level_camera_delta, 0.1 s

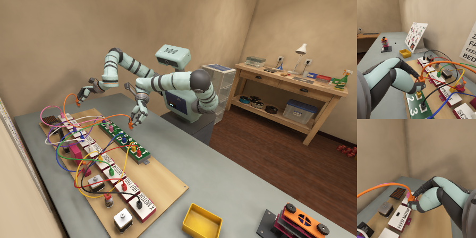R -476 412 771, -47 71 -52, -74 0 67, 5, tips 14 26 104, 14 50 105, 6 38 52. L -155 400 589, -47 71 -52, -74 0 67, 5, tips 13 -26 104, 13 -50 105, 6 -38 53. Base. Camera 565, 6 51 86, 99 -12 0

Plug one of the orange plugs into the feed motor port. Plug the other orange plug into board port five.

R474530473501501501495t502514496i502486494m500500500 L499501499500500500495t501486495i502514495m500500500
